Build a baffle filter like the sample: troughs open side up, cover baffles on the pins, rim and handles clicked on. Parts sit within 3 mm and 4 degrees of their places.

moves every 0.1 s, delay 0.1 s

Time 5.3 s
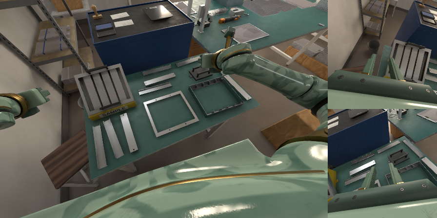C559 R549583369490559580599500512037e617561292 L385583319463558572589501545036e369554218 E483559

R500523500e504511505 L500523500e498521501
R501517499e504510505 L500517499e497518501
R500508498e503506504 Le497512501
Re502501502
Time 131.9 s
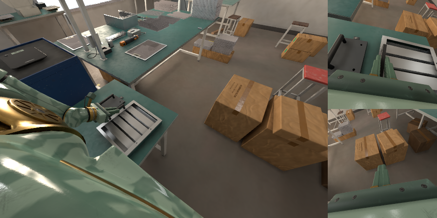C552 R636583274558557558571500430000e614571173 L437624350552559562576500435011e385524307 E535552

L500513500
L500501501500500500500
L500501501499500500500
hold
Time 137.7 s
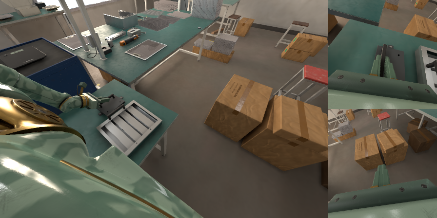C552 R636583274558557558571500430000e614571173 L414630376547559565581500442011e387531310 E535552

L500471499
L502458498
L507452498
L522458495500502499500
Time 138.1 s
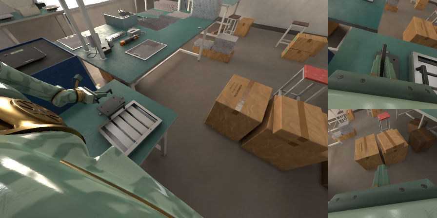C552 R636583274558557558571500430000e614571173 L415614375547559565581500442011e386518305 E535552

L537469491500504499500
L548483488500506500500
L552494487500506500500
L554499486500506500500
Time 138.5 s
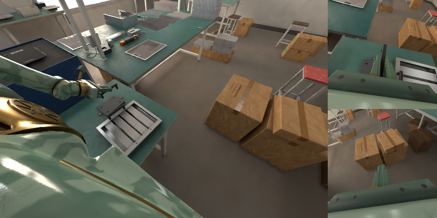C552 R636583274558557558571500430000e614571173 L431606372550559563578500437011e385512303 E535552

L553500486500506500500
L554500486500506500500
L554500486500506500500
L553500486500506500500
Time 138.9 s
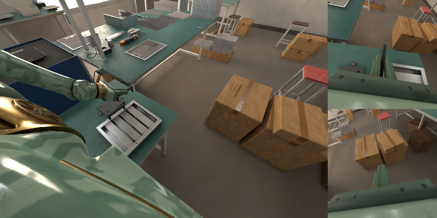C552 R636583274558557558571500430000e614571173 L453606366555559559573500431011e387515306 E535552

L552500487500506500500
L553499487500506500500
L553499487500506499500
L553499487500506499500
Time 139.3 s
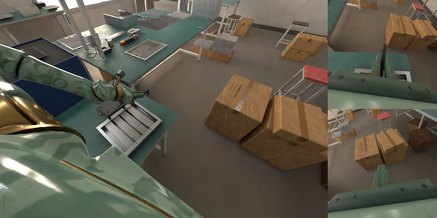C552 R636583274558557558571500430000e614571173 L478606359561559553566500425011e390529315 E535552

L551498488501506500500e502573495
L550498487501506500500e511571497
L547498488500506500500e520558502
L531499492500504500500e517534503
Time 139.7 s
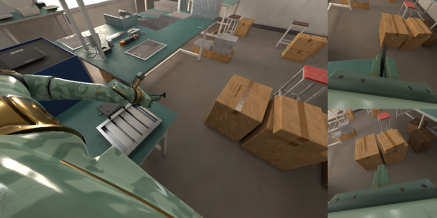C552 R636583274558557558571500430000e614571173 L499606354564559548560500420011e395557314 E535552

L516499495
L507499497
L505500498500501500500
hold
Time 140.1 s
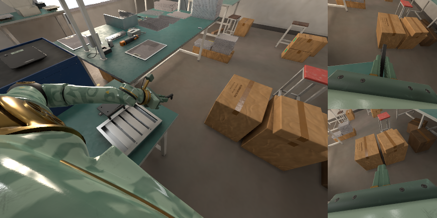C552 R636583274558557558571500430000e614571173 L504606353565559547558500419011e398562314 E535552

hold
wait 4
L499499500
hold
hold
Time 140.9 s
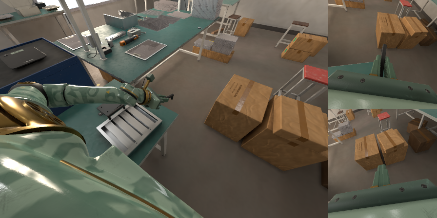C552 R636583274558557558571500430000e614571173 L504606353565559547558500419011e398562315 E535552

hold
B498498503
B492493510
B483486521
B475479531
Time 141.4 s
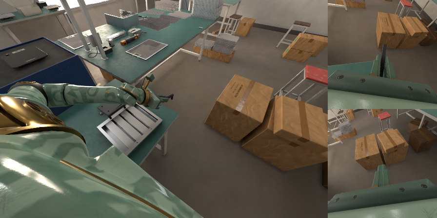C552 R636583274558557558571500430000e614571172 L504606353565560547558500419011e398562314 E535552

B469473538
B465469543
B464467545
B466469544
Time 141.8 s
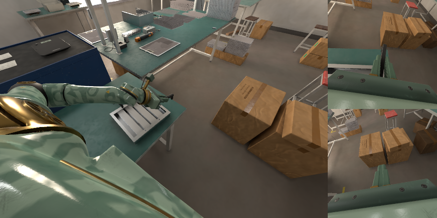C552 R636583274558557558571500430000e615571172 L504606353565559547558500419011e397562310 E535552

L500500500 B469472540
B475478532
B482484523
B491493511
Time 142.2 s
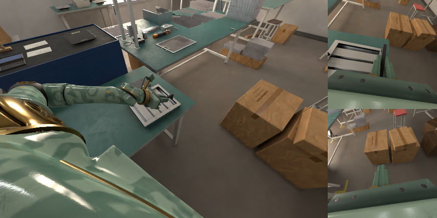C552 R636583274558557558571500430000e614571173 L504606353565559547558500419011e398562315 E535552

hold
hold
hold
hold
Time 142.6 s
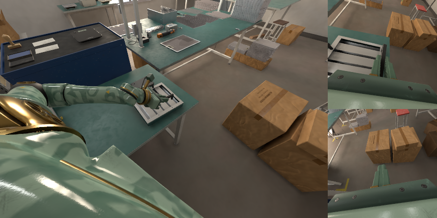C552 R636583274558557558571500430000e614571173 L504606353565559547558500419011e398562314 E535552

hold
hold
L501509500
L502519500499500499500
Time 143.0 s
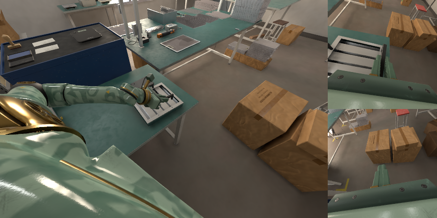C552 R636583274558557558571500430000e614571173 L504606353565559547558500419011e398562314 E535552

L502527501
L502530501499500499500
L501525500
L501515500
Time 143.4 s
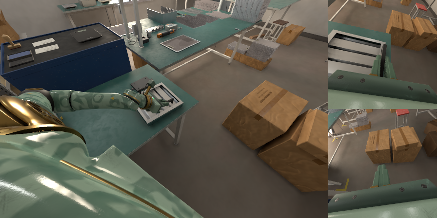C552 R636583274558557558571500430000e614571173 L505617354566559546558498419011e400568312 E535552

L500506500
L500502500
hold
hold
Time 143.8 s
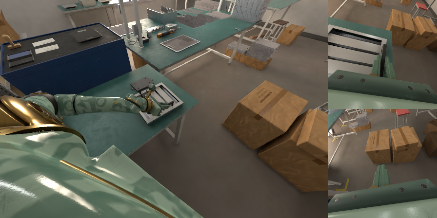C552 R636583274558557558571500430000e614571173 L505621354566559546558498419011e401571311 E535552

hold
L500501499
L500504499501499500500
L500505499
L500504499
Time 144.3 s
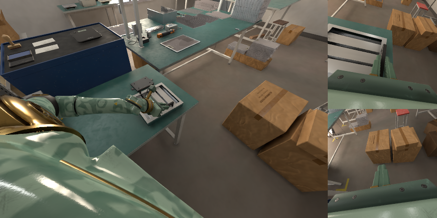C552 R636583274558557558571500430000e614571173 L505622353566559547559499419011e401572311 E535552

L500504500
L500505500
L500504500
L499504499
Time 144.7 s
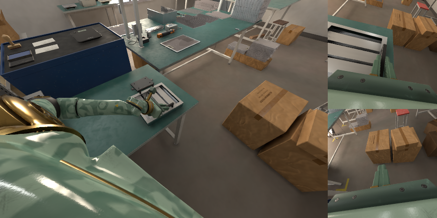C552 R636583274558557558571500430000e614571173 L506624353566559547559499419011e402574310 E535552

L499505499
L500506500
L500507500
L500509500
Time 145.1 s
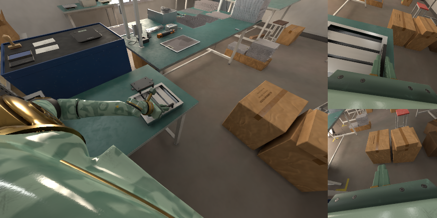C552 R636583274558557558571500430000e614571173 L506625354566559547559499419011e402574310 E535552

L499511500
L499513500
L499515500
L500501501500500500500
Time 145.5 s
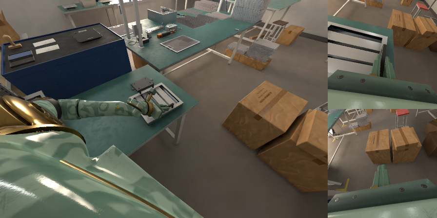C552 R636583275558557558571500430000e614571174 L506625354566558548559500419011e402575310 E535552

L500501500499500501500
L500501500
hold
hold
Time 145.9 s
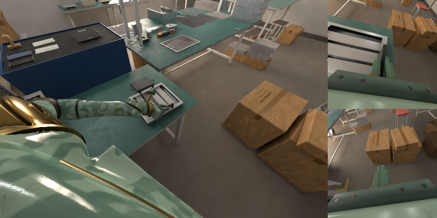C552 R636583274558557558571500430000e614571173 L506625353566558548559500419011e402574310 E535552

hold
hold
L499500500
L499498499
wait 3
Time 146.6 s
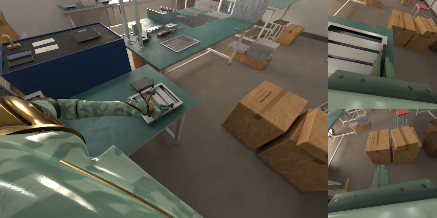C552 R636583274558557558571500430000e614571173 L506625353566558548559500419011e402574309 E535552

L500499499500500500500
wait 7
L500499500500500500519
hold
hold
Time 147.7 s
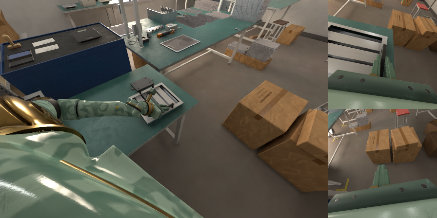C552 R636583274558557558571500430000e614571173 L506625353566558548559500419028e402574310 E535552

hold
L499498499
L499486499499500501500
L499472499
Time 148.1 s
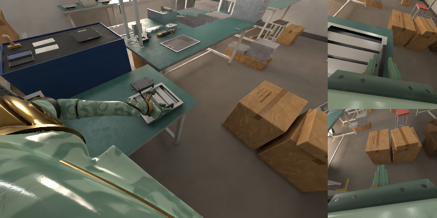C552 R636583274558557558571500430000e614571173 L506623353566558547559499419030e401573310 E535552

L500460500499500500500
L500454499
L500450499
L499453499
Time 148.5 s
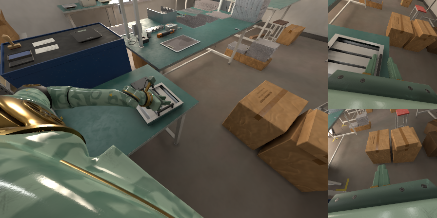C552 R636583274558557558571500430000e614571173 L506604353566559547559499419030e399561316 E535552

L499460499
L500469499500501500500
L500483499
hold
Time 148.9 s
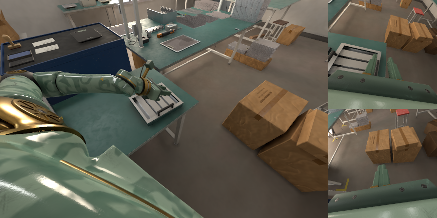C552 R636583274558557558571500430000e614571173 L505591353566559547558499419030e397554318 E535552

hold
R500500500500500500540 L500500500
hold
hold
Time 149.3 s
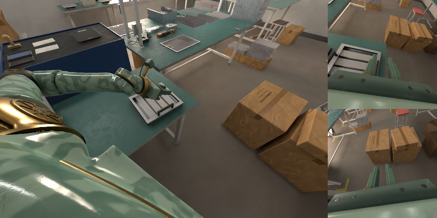C552 R636584274558557558571500430040e614571173 L505591353566559546558499419030e397554318 E535552

hold
hold
hold
hold
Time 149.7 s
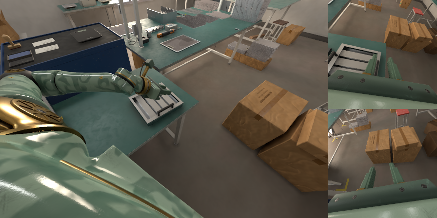C552 R636584274558557558571500430040e614571173 L505591353566559546558499419030e397554318 E535552

hold
hold
hold
hold
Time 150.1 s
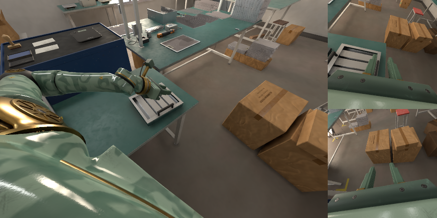C552 R636584274558557558571500430040e614571173 L505591353566559546558499419030e397554318 E535552

done
